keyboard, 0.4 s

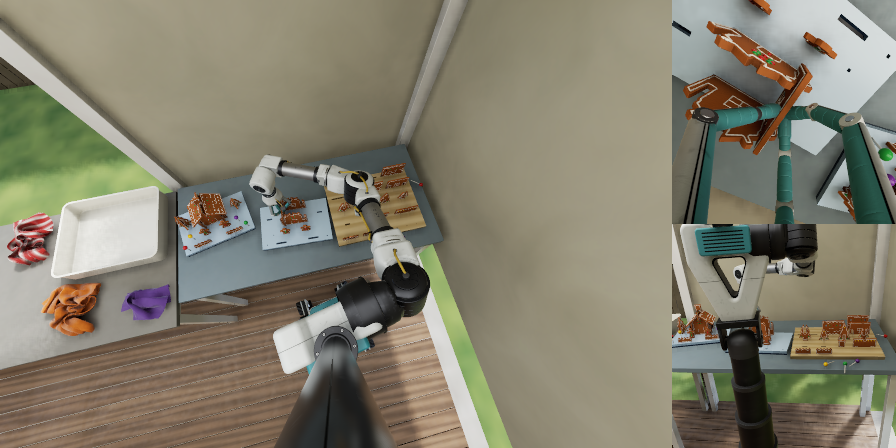R -266 1086 486, 2 100 3, -98 3 -21, 2, tips 0 -10 199, 3 4 199, -5 4 197. Base. Camera 1185, 0 93 36, 100 0 0

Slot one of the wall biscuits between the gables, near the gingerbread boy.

> f12 w1 z20
